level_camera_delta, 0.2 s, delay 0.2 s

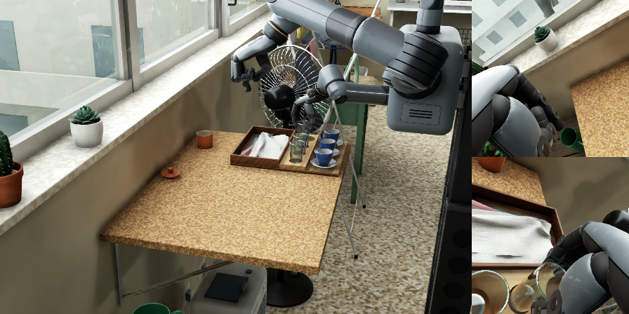R 244 686 1930, 0 100 0, -62 0 79, 40, tips 16 17 123, 26 74 124, 6 74 125, -13 42 57. L 31 384 1355, 0 100 1, 100 0 -2, 0, tips 23 -44 81, 23 -47 124, 6 -44 75, -13 -40 67. Base. Camera 794, 0 39 92, 100 0 0

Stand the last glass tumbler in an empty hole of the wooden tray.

R501505502499500500485t501513498i499493499m500493498r500499500 L500500500t500500500i500500500m500500501r500501501 B500500500
